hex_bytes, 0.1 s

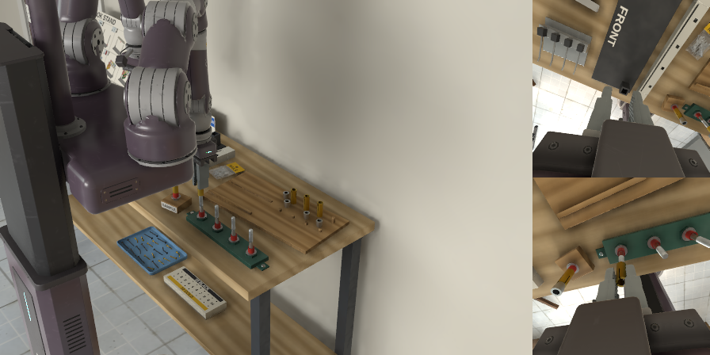R -167 875 1435, 0 100 -1, 60 0 -80, 15. L -351 767 1735, 0 100 0, 83 0 -55, 27. Base. Camera 1749, 0 52 86, 100 0 0

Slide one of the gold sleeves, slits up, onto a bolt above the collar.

7FC80885F800800800FFF800800800800800800B6E800800800
